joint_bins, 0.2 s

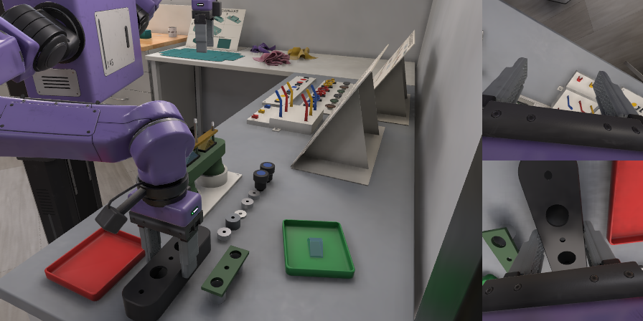R joints 143 100 31 103 -67 -103 -31, 403 -516 884, 0 0 -100, -95 31 0, 55. L joints 142 40 68 124 100 99 -137, 345 98 1114, 0 0 -100, 0 100 0, 94. Torso joints 753. Base. Camera 546 -909 1269, -8 89 -46, 99 10 2

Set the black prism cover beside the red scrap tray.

128 128 128 128 128 129 128 196 128 128 128 128 128 128 128 255 128 128 128 128
